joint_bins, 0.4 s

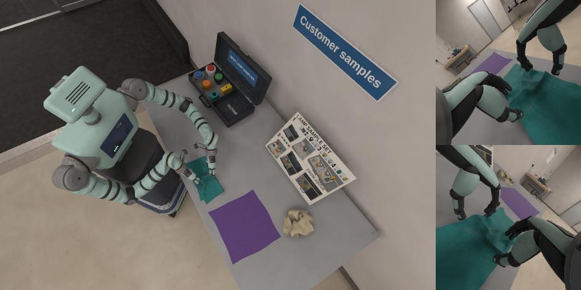R joints 28 0 -46 101 21 -120 118, 428 27 53, 11 17 -98, 91 -41 3, 46, tips 13 11 104, 17 69 105, 3 69 105. L joints 35 34 -32 94 84 -75 11, 483 97 53, -13 -15 -98, -63 77 -4, 44, tips 13 -11 104, 18 -68 105, 4 -68 105. Torso joints 295. Base. Camera 696 -250 1207, -18 40 -90, 93 37 -2

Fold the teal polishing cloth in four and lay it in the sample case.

125 117 106 133 136 93 168 158 128 128 128 128 128 128 128 128 128 103 150 136 168 124 128 146 159 128 128 128 128 128 128 128 128 128 128 128 128 128
